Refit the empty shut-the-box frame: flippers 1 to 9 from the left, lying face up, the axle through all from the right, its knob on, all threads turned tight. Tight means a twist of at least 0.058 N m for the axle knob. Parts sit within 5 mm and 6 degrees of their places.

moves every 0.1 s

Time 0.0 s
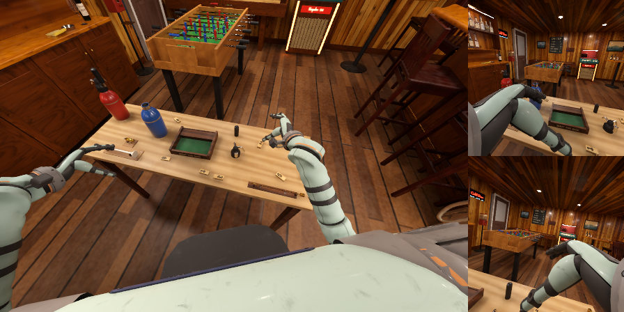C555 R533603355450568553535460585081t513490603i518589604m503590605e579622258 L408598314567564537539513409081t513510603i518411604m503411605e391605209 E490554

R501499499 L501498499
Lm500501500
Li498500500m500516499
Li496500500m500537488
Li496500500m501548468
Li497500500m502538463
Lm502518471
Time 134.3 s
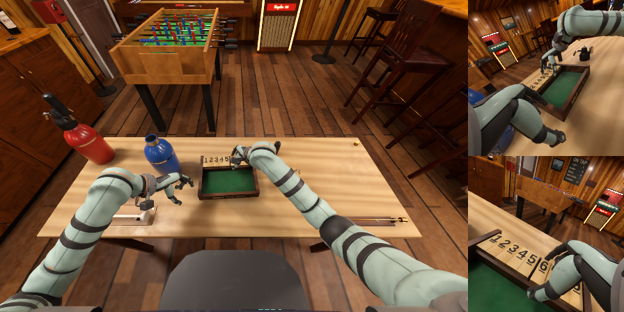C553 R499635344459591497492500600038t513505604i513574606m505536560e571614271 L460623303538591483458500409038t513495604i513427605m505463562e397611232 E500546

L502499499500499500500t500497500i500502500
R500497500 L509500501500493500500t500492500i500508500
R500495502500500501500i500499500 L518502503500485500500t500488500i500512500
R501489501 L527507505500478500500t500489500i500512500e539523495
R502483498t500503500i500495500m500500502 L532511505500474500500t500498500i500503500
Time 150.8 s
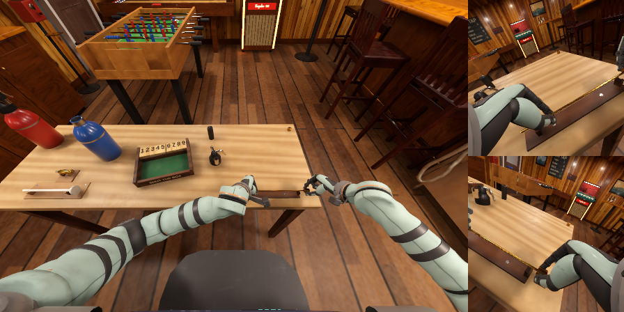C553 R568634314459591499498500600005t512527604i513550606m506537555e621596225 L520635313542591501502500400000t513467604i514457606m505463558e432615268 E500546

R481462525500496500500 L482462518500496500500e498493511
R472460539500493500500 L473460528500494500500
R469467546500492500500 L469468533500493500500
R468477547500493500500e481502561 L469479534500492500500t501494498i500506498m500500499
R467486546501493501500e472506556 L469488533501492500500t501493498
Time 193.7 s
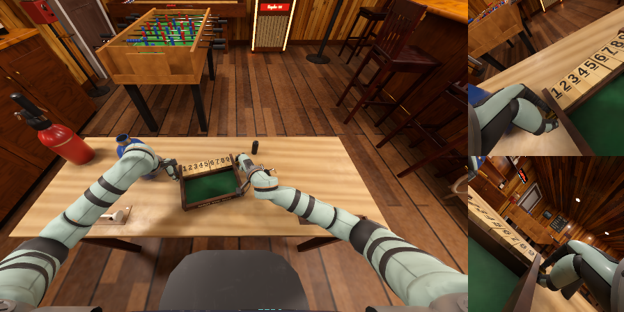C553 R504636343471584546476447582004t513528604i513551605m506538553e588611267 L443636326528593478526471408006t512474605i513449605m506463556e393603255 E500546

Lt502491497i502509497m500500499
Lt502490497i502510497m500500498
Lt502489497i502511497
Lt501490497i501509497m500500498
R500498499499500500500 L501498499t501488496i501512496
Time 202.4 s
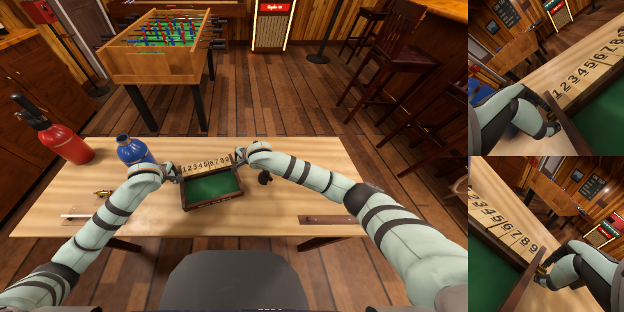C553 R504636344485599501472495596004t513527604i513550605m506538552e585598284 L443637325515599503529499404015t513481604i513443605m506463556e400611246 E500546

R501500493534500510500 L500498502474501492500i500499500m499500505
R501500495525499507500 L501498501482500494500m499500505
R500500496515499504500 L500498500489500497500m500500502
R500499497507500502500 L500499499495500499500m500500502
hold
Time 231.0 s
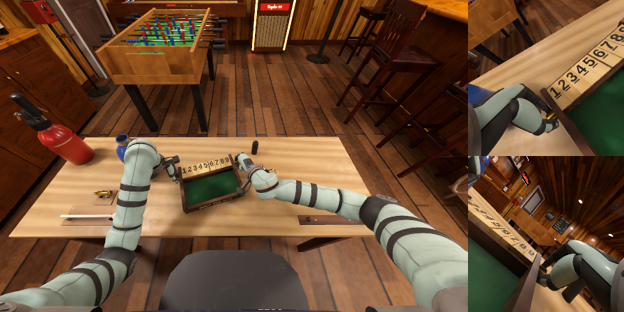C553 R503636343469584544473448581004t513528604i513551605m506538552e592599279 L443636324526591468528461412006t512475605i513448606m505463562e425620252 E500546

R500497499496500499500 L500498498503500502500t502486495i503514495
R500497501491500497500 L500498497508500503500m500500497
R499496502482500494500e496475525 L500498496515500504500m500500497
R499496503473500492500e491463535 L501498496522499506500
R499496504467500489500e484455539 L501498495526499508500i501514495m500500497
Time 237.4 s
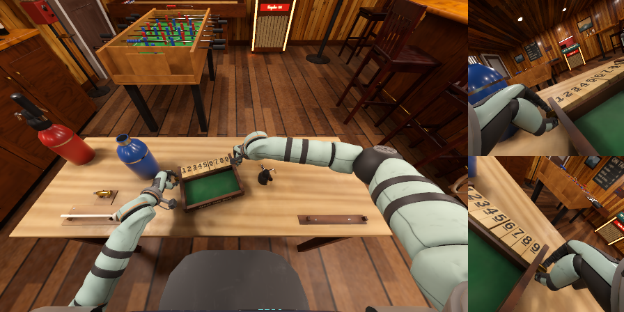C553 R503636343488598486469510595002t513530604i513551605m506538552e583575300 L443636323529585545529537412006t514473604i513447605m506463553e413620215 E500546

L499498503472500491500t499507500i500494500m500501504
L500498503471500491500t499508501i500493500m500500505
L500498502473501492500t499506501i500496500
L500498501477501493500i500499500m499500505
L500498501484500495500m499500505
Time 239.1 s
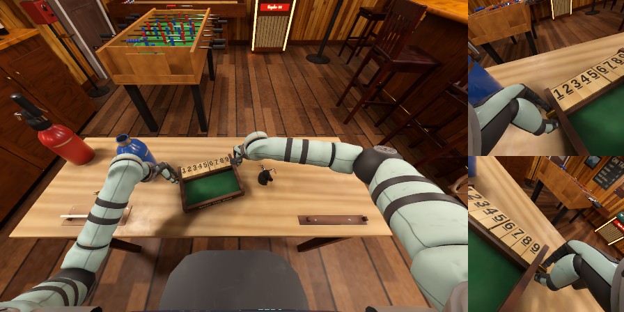C553 R503636343489598486469510595003t513529604i513551605m506538552e583575299 L443636323548587487530470409008t513475605i513444605m505463562e407617241 E500546

Lt500495500i500504500
Lt500495500i500504500
Lt500495498i500504499
Lt501486495i502513496m500500498
Lt502478490i503521491m500500497
Lt503477490i504523490
Lt502477490i504523490m500500497
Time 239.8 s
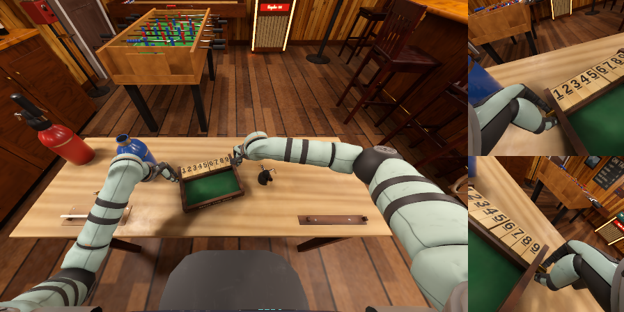C553 R503636343488598486469510595003t513529604i513551605m506538552e583575299 L443636324548587487530470409003t513470604i513448605m505463560e407617241 E500546

L500499498501500500500
L500499498503500501500m500500497
L501499498507500503500
L502499497513500504500
L502499496519500506500m500500498
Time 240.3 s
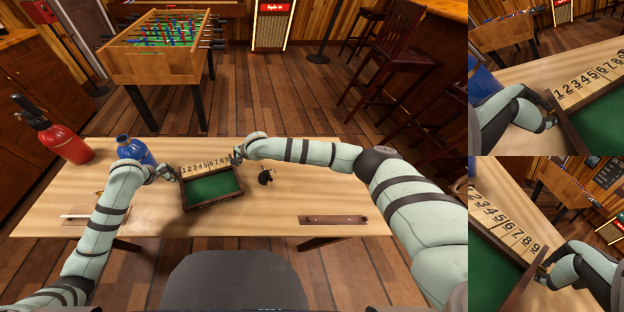C553 R503636343489598486469510595003t513529604i513550605m506538552e583575299 L443636323545589497531481407002t514470604i516448605m505463556e408618236 E500546

L502499496524500508500
L502500495527500508500
L502500495528500508500m500500498
L502500496527500509500
L502500496524500508500
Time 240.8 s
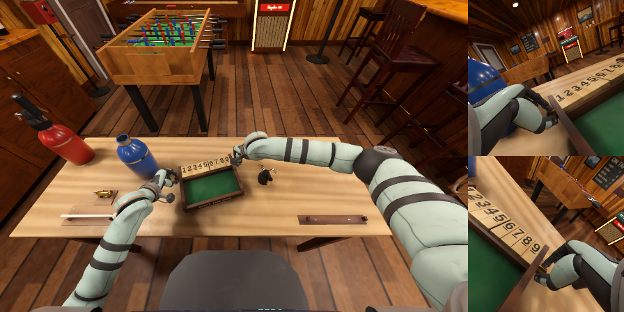C553 R503636343488598486469510595003t513529604i513550605m506538552e583575300 L443636323530586540530531410002t514470604i516448605m505463554e414620215 E500546

L501501496520500506500
L501501497513500504500
L501500498507501503500
hold
L500499499501500500500
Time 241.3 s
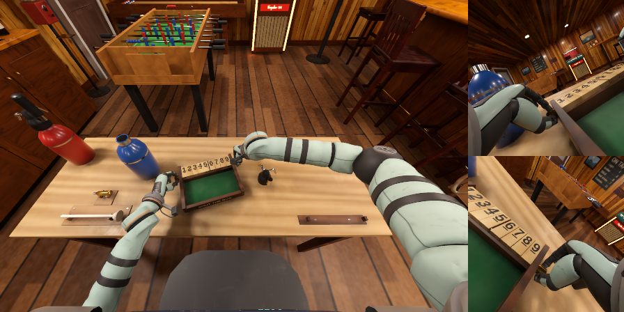C553 R503636344488598486469510595003t513529604i513550605m506538552e583575300 L443636323524578557527552419002t514469604i516448605m505463553e420621207 E500546

hold
L501499499501500500500
Lt502479491m500499499
hold
L500499500t501484494i500519492
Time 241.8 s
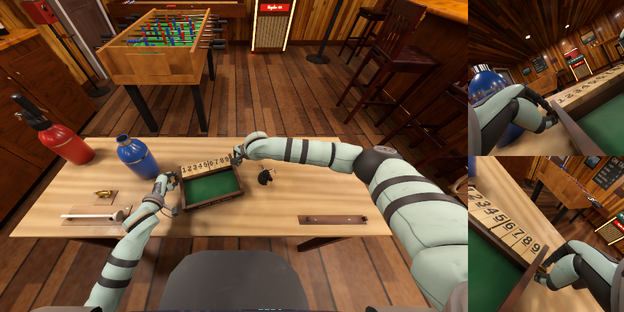C553 R503636344488598486469510595003t513529604i513550605m506538552e583575300 L443636323524578558527552419002t515470604i516448605m505462553e420621207 E500546

L500499500499500500500t500494498i499506498m500500501
L500499500497500499500t499500500i501499500m500501501
L499499500492500498500t500501500
L499499501486500496500t500502500i501499500e482499519
Rt501522491 L499498503480500493500t501502500i501499500
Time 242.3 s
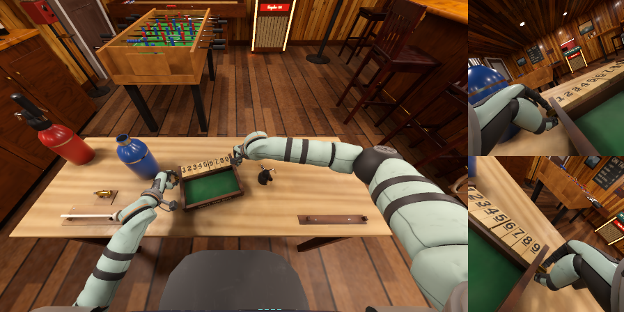C553 R503636343489598486469510595003t513529604i513550605m506538552e583575300 L443636323529585545530536412006t514472604i516445606m505463553e416620211 E500546

L499498503474500491500t500507500i500495500m500500501
L499498503471500491500t499509500i499494500m500501505
L500498503471501491500t499508500i498495500m500501506
L500498502474501492500t499504500i497499500m500501506
L499498501477501493500i498502500m500499504
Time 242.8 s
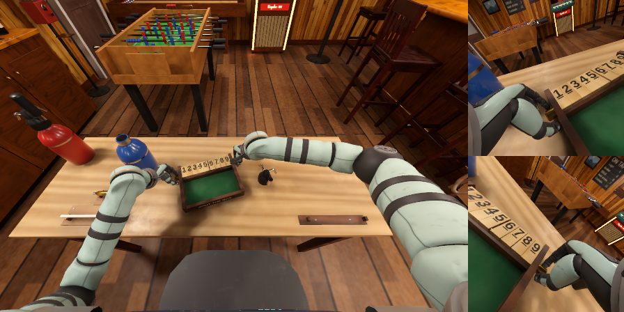C553 R503636343489598486469510595003t513529604i513550605m506538552e583575299 L443636323545590499531484406016t513481604i514439606m505464560e409619233 E500546

L500498500484500495500i499502500m500499503
L500498500490500498500
hold
Lm500500501
L501498498500500500500
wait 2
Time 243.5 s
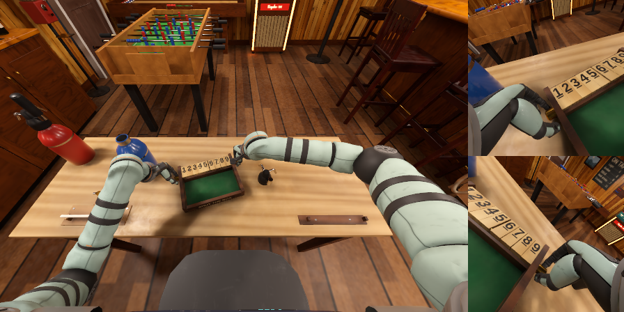C553 R503636343489598486469510595003t513529604i513550605m506538552e584575299 L443636323548587488530470409016t513481604i513441606m505464562e408617240 E500546

L500499500500501500500
L500499501t500498500i500504500
L501498501t500496500i500506500
Lt500496500i500506500
Lt500496500i500506499
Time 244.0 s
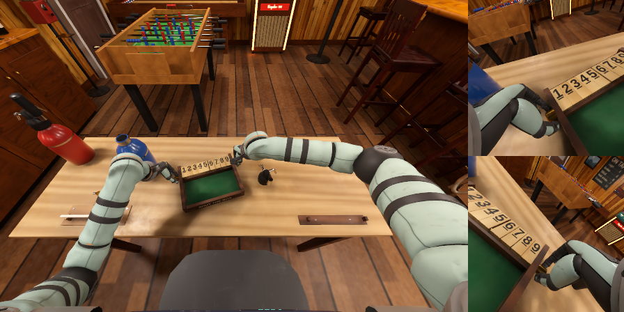C553 R503636343489598486469510595003t513529604i513550605m506538552e583575299 L443636324548587487530470409011t513478604i513445606m505464562e408617241 E500546

Lt499496500i500507499
Li500501499
Lt500497500
Lt501497499i501505499
Lt501488496i502515495m500500498
Lt502480492i504523491m500500497
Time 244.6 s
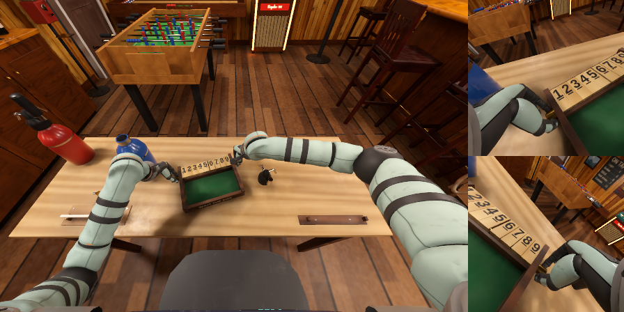C553 R503636343489598486469510595003t513529604i513550605m506538552e584575299 L443636324548587487530470409006t513474604i513448605m505463562e408617241 E500546

Lt502478491i504524489
Li504522490m500500497
Lm500500497
L500498498502500501500
L500498498506500502500m500500497
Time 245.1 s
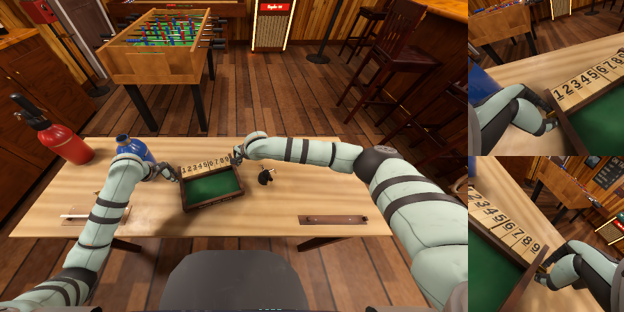C553 R503636343489598486469510595003t513529604i513550605m506538552e584575299 L443636324547587488530471409004t513473604i514450605m505463558e408617241 E500546

L501498498510500503500
L501498497514500504500
L501498496518500505500m500500498
L501498496520500506500
L502498496520500506500
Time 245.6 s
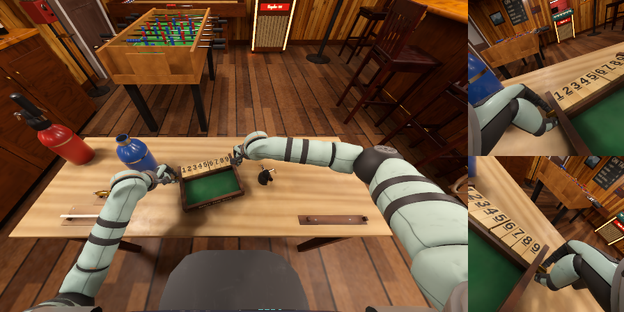C553 R503636343488598486469510595003t513529604i513550605m506538552e583575299 L443636324539591513531501405004t514472604i514449605m505463555e411620228 E500546

L502499496520500506500m500499498
L501499496518500506500
L501499497514500504500
L501499498509500502500
L500499498505500501500
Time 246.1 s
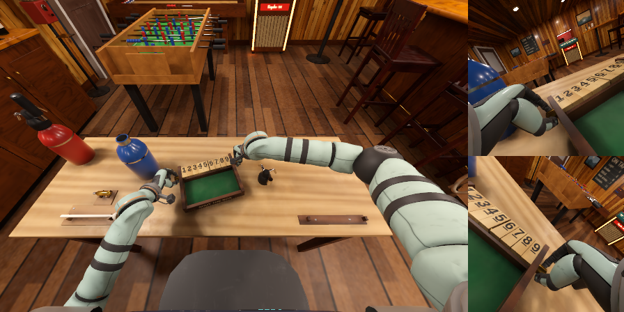C553 R503636343488598486469510595003t513529604i513550605m506538552e583575300 L443636323531587538530529409004t514472603i514449605m505462553e414620216 E500546

L500498499503500501500i504524489
hold
hold
hold
L500498499499500500500t500490497i502513496
L500498499498500499500t501500500i500501500
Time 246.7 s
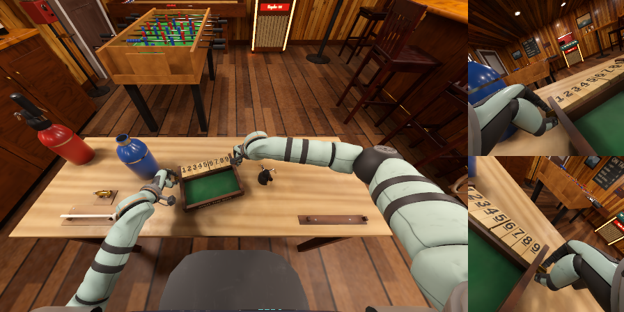C553 R503636343488598486469510595003t513529604i513550605m506538552e583575300 L443636323530586540529532410004t514472603i513449605m505462553e415620215 E500546

L500498499495500498500t500501500i500499500
L500498500490500497500t500502500i500499500
L500498502484500495500t500502500i500499499
L499498502480500494500t500503500i500498499
L499498502479500494500t500507500i500494499m500501504
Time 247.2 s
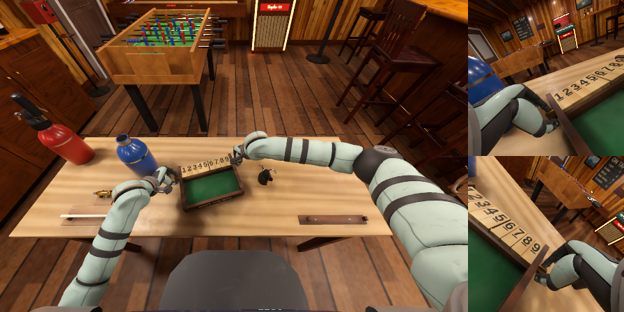C553 R503636343489598486469510595003t513529604i513550605m506538552e583575300 L443636324536590523531512406008t514475604i513446606m505462553e412620225 E500546

L500498502479500494500t499507501i500495500
L500498501481500494500t499504501m500502506
L499498501484500495500m500500506
L500498501488501497500m500500505
L500498500493501498500m500500502
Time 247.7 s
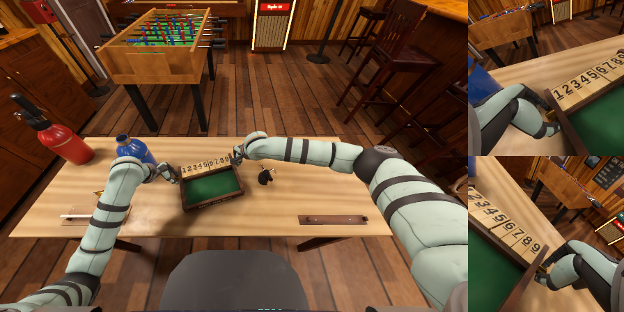C553 R503636343489598486469510595003t513529604i513550605m506538552e584575299 L443636324547588490530473408016t513481605i513441605m505464560e409618240 E500546

L500498499497500499500m500500502
hold
hold
L500498499500500500500
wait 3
L501499498t500497500i500503500
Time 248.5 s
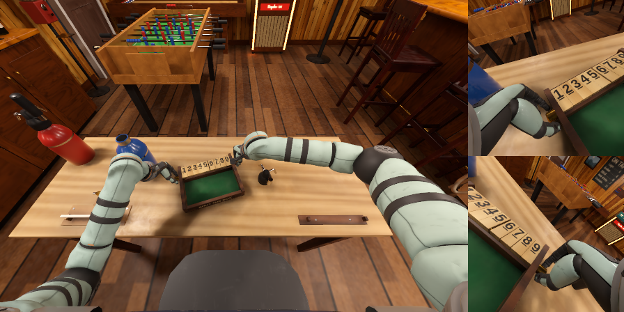C553 R503636343488598486469510595003t513529604i513550605m506538552e584575299 L443636324548587487529470409016t513481605i513441605m505464562e409618241 E500546

Lt500495500i500505500
hold
Lt499495500i500505500
L500498499500499500500t499496500i500505500
Lt499496500i500505500
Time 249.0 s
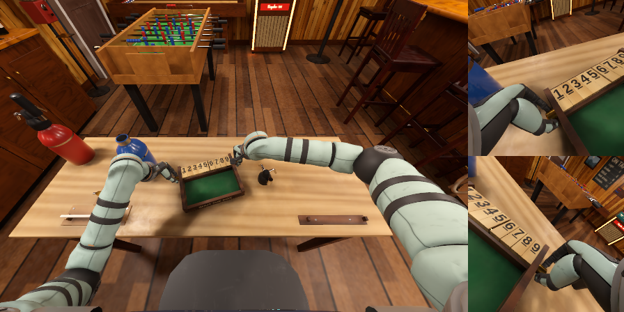C553 R503636343488598486469510595003t513529604i513550605m506538552e584575299 L443636324548587487530470409007t513474605i513447606m505464562e409618241 E500546

Lt500495500i500500499
Lt501495498i501506498
Lt502486495i503515495m500500498
Lt502478491i504523491m500500497
Lt502477491i504524490
Lm500500497
Lm500500497
L501498499503500501500t502478490
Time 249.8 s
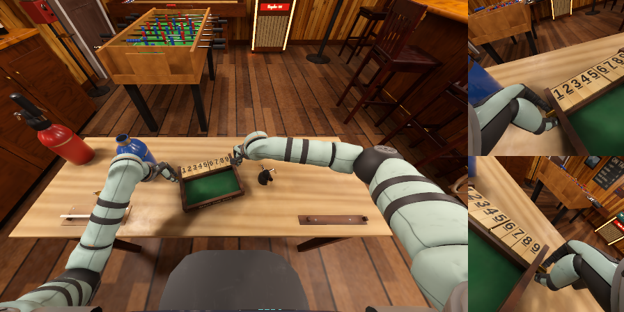C553 R503636343488598486469510595003t513529604i513550605m506538552e584575299 L443636324548587487530470409003t513472604i514448605m506464558e409618241 E500546

L501498499506500502500m500500497
L501498497510500503500
L501498497514500504500
L501498496517500506500t501479491i504524489m500500498
L501498496520500507500
